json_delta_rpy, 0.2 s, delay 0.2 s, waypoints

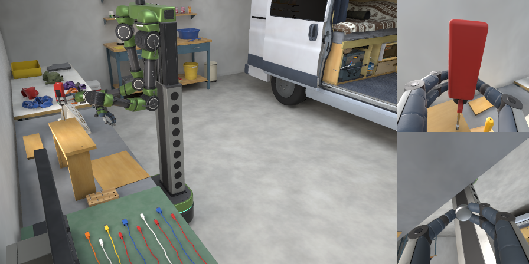R 248 -221 72, -51 26 -82, -60 -79 13, 20, tips 0 -20 145, 12 18 145, -12 18 145. L 596 131 440, 91 -41 -7, -42 -91 -1, 35, tips 0 25 144, 12 -27 146, -12 -27 146. Base. Camera 738 2029 1045, -43 -79 -43, -88 48 -1

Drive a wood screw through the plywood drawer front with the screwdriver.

{"right": {"position": {"x": 1.9, "y": 1.2, "z": 0.0}, "rotation": {"roll": 0.3, "pitch": 0.3, "yaw": -0.2}, "grip": 0.04, "thumb": {"thumb_x": 0.0, "thumb_y": 40.9, "thumb_z": -25.0}, "index": {"index_x": 0.0, "index_y": -33.1, "index_z": -18.0}, "middle": {"middle_x": 0.0, "middle_y": -34.4, "middle_z": -19.9}}, "left": {"position": {"x": 0.6, "y": 0.3, "z": -15.6}, "rotation": {"roll": 0.0, "pitch": 1.5, "yaw": -0.7}, "grip": 0.16, "thumb": {"thumb_x": 0.0, "thumb_y": -41.5, "thumb_z": -24.7}, "index": {"index_x": 0.0, "index_y": 36.5, "index_z": -15.2}, "middle": {"middle_x": 0.0, "middle_y": 36.4, "middle_z": -15.2}}, "base": {"forward": -0.2, "left": 0.5, "turn_left": 0.0}}
